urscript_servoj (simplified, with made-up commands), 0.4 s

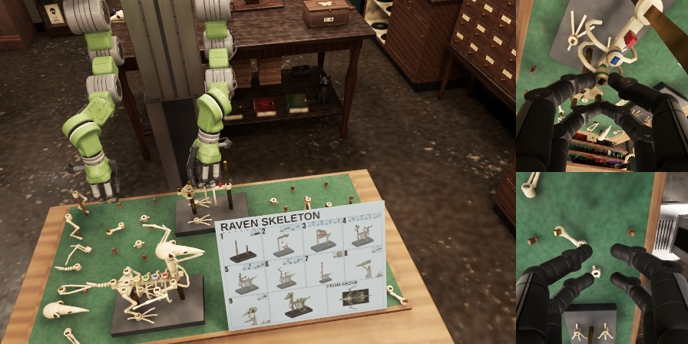R joints 0 -22 81 48 129 135 -50, 484 -197 133, 0 0 -100, -100 1 0, 19, tips 18 -17 147, 18 17 147, -18 17 147, -18 -18 146. L joints -5 -15 71 60 150 129 -4, 531 89 181, 18 -29 -94, 85 53 0, 10, tips 18 12 146, 18 -14 146, -18 -5 145, -18 5 145. Torso joints 839. Base. Camera 1360 178 979, -72 8 -69, 14 99 -4
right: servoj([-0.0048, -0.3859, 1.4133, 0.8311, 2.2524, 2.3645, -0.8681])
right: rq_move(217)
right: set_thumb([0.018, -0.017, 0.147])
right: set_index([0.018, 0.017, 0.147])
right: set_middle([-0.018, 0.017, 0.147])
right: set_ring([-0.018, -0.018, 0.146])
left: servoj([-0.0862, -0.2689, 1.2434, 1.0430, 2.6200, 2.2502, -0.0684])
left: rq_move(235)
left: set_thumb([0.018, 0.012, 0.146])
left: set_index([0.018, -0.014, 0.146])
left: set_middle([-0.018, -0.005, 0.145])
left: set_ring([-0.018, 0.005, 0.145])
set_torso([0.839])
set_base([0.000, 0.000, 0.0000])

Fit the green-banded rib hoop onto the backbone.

right: rq_move(218)
right: set_thumb([0.018, -0.017, 0.146])
right: set_ring([-0.018, -0.017, 0.147])
left: servoj([-0.0845, -0.2679, 1.2171, 1.0490, 2.6391, 2.2187, -0.0557])
left: rq_move(255)
left: set_thumb([0.018, -0.006, 0.137])
left: set_index([0.018, 0.013, 0.132])
left: set_middle([-0.018, 0.020, 0.130])
left: set_ring([-0.018, -0.020, 0.130])
set_base([0.000, 0.000, -0.0001])
